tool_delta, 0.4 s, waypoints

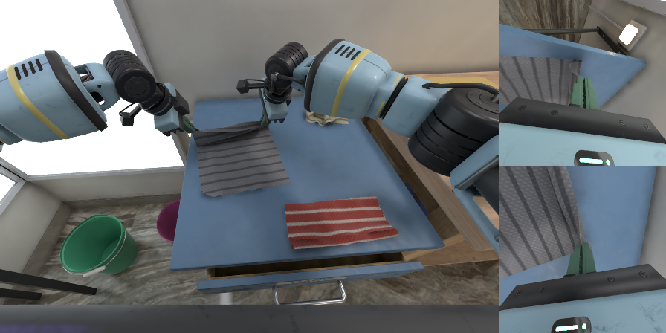R 46 387 484, -15 94 31, -20 -33 92, 2. L -172 368 428, 23 90 37, -20 -33 92, 1. Base. Head 0 52. Camera 571, 0 79 62, 100 0 0

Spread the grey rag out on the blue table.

R498535527494500499502 L511545533494500501499 B500500500 E500498
